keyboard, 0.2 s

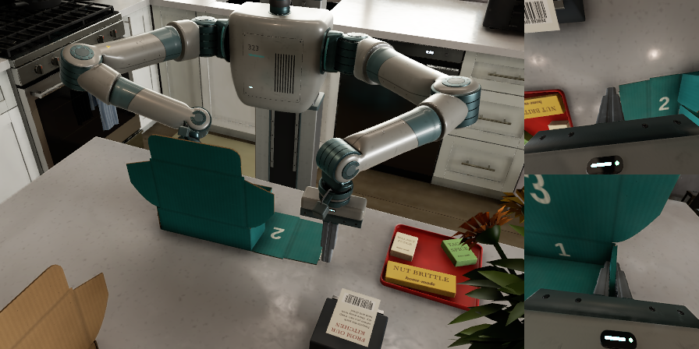R -236 777 921, -26 57 -78, -95 1 32, 9. L 151 775 778, -1 100 1, -95 -1 32, 0. Base. Camera 808, 0 58 82, 100 -1 0

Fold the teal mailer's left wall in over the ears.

R> x1 L> f10
